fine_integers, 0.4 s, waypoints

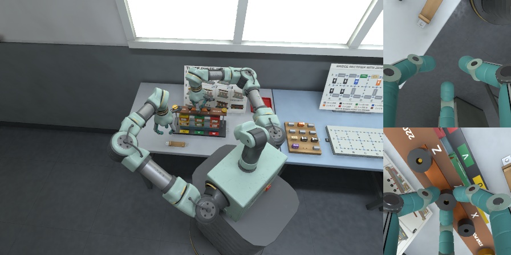R 491 -207 202, -6 -6 -100, 35 94 -8, 19, tips 0 -18 146, 15 8 146, -16 8 146. L 472 51 250, 0 0 -100, -96 -27 0, 33, tips 0 25 147, 21 -12 147, -21 -12 146. Base. Camera -120 389 1175, 45 -39 -81, -69 -72 -3
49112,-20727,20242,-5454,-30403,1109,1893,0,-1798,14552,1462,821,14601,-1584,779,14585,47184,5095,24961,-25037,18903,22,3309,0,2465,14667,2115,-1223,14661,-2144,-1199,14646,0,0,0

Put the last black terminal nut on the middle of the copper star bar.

49140,-20772,20125,-12505,-28050,851,2588,0,-2094,14574,1757,946,14637,-1779,924,14623,47153,5082,24971,-25036,18902,26,3296,0,2530,14621,2041,-1262,14672,-2155,-1172,14648,-1,3,-1
